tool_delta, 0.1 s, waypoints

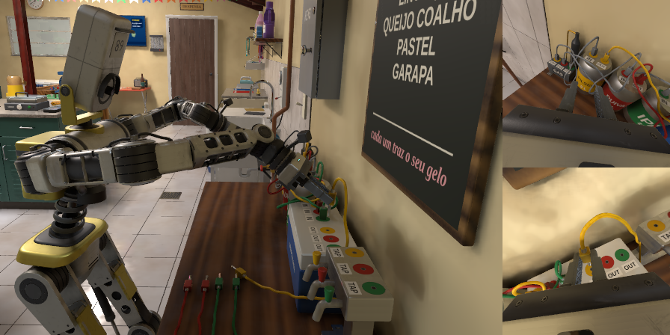R 185 318 844, 78 58 -22, -27 0 -96, 17. L 3 299 1355, 81 48 34, 39 -1 -92, 32. Base. Camera 553, 1 28 96, 100 -2 0

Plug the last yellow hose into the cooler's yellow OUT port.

R487501509500500500483 L500500501498500501500 B500500500
